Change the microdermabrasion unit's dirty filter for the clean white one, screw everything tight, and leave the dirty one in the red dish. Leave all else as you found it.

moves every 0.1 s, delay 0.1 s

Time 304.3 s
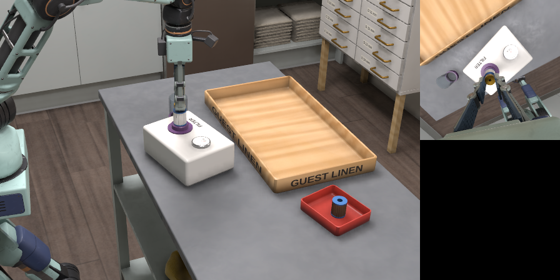C532 R482700624500600500499500400025e422608563

R499503500499557500500
R499503500499555500500
R500503500499556500500
R500503501499556501500
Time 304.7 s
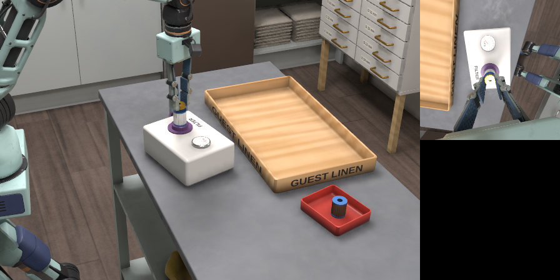C532 R482700624501600501418501443025e417604571

R500503501499556501500e497498509
R500503500499556500500
R500503500499556500500
R500503500499555500500
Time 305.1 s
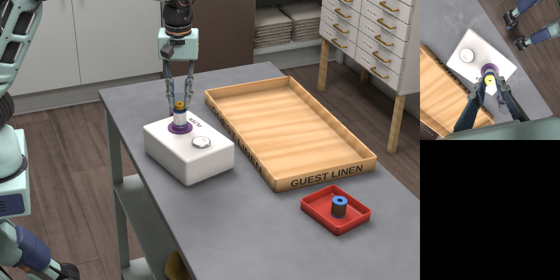C532 R482700624500600500401500513025e415603575

R500503500499556500500
R500503500499555500500
R501503500499556500500
R501503500499557500500
